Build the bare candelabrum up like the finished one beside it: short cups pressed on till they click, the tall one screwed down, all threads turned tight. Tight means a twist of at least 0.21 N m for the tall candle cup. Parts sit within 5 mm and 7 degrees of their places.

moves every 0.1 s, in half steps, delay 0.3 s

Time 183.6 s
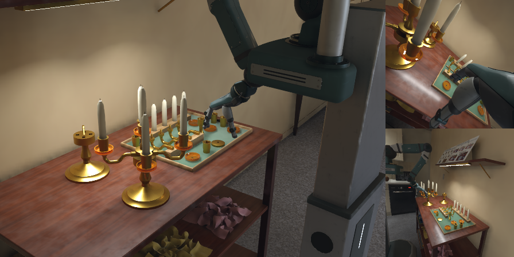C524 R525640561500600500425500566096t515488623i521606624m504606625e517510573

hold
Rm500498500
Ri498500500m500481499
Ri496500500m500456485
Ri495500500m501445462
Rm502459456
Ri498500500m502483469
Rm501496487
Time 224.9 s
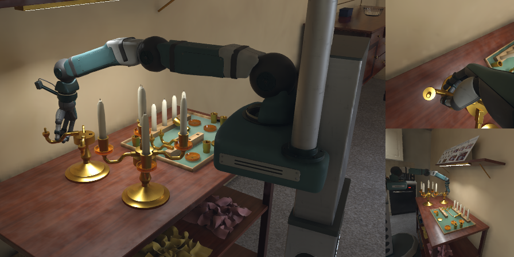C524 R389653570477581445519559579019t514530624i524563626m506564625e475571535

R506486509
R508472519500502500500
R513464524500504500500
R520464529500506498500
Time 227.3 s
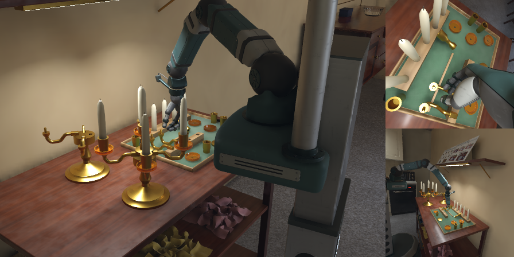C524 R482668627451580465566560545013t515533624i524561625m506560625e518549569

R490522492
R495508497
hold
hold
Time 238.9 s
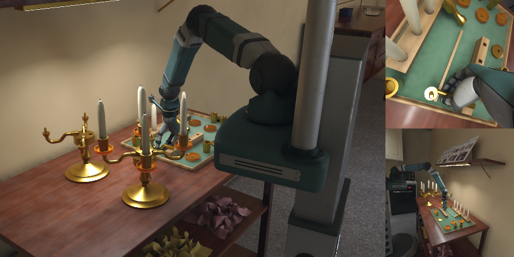C524 R472682612450580466566560545013t515533624i524561626m506561625e509554566

Rt500501500i500499500m500499500
Rt501510497i499497498m500497498
Rt502518494i498494497m500494496
Rt503523491i498491496m499491495
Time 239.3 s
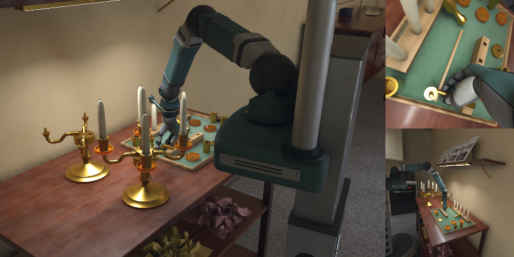C524 R472682612450580466566560545008t515534625i524556626m506556626e509554566

Rt502521492i498490496
hold
hold
R500488500
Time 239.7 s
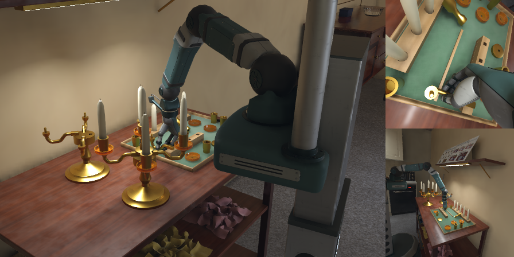C524 R472682612450580466566560545005t515537624i524556625m506556625e509554566

R500478500
R500470500
R500472500
R500482500
hold
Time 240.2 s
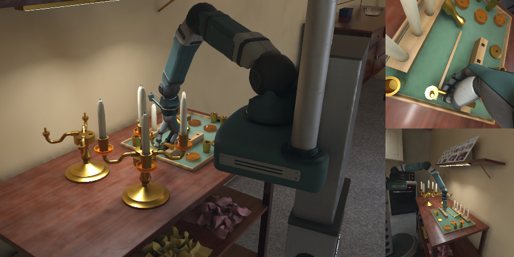C524 R472678612450580466566560545004t515537624i524556625m506556625e509551565

hold
hold
R495480497500488500500
R486460493500472500500
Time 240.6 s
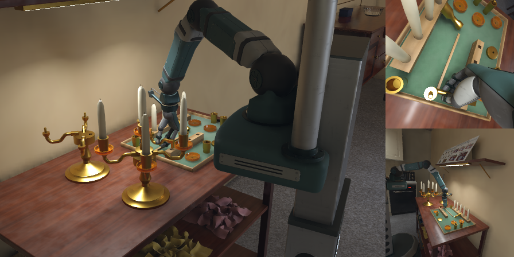C524 R472676612450580466566560545004t515537624i524557625m506556625e509549565

R477452486500450500500
R469452480500432500500
R463454477498418500500
R456454474498410500500
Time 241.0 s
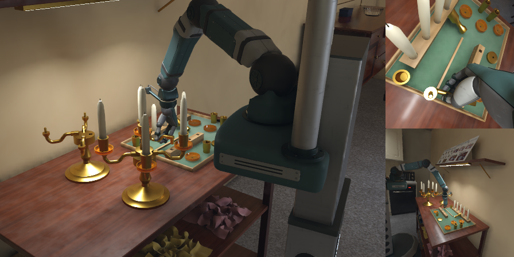C524 R470671611455580460559560554004t515537624i524557625m506556625e509546564

R456460472498406500500
R455464470498406500500
R457466468498406500500
R459468468498406500500
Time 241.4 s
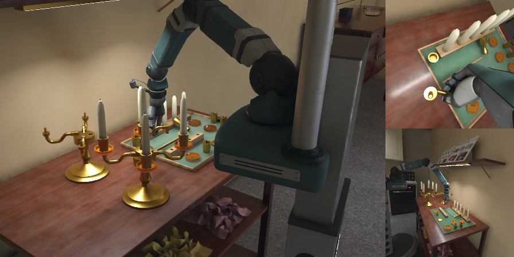C524 R462661604492579440511561579004t515537624i524557625m506556625e505542559

R458470466498406500500
R458472466498406500500
R458474464498406500500
R462476463498406500500
